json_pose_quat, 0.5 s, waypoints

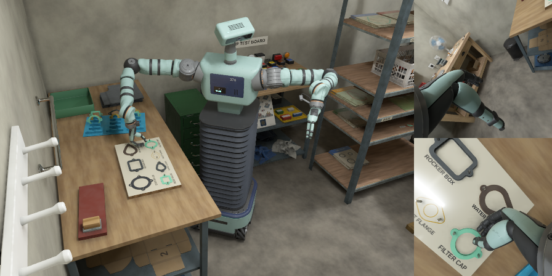R 393 -385 40, -41 62 -67, 41 -53 -74, 12, tips 12 27 104, 18 52 105, 3 50 105. L 322 459 223, 0 0 -100, -100 0 0, 81, tips 13 10 103, 18 -89 104, 3 -89 105. Base. Camera 1857 388 1126, -81 -23 -54, -28 96 1
{"right": {"position": [0.393, -0.385, 0.040], "rotation": [0.394, -0.868, -0.284, 0.105], "gripper": 0.012, "thumb": [0.012, 0.027, 0.104], "index": [0.018, 0.052, 0.105], "middle": [0.003, 0.050, 0.105]}, "left": {"position": [0.322, 0.459, 0.223], "rotation": [0.000, 0.707, -0.708, -0.001], "gripper": 0.081, "thumb": [0.013, 0.010, 0.103], "index": [0.018, -0.089, 0.104], "middle": [0.003, -0.089, 0.105]}, "base": [0.000, 0.000, 0.000]}

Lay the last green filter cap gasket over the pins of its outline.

{"right": {"position": [0.378, -0.458, 0.088], "rotation": [0.342, -0.921, -0.157, 0.100], "gripper": 0.013, "thumb": [0.012, 0.027, 0.105], "middle": [0.004, 0.052, 0.106]}, "left": {"position": [0.322, 0.458, 0.224], "rotation": [0.001, 0.707, -0.707, 0.000]}}
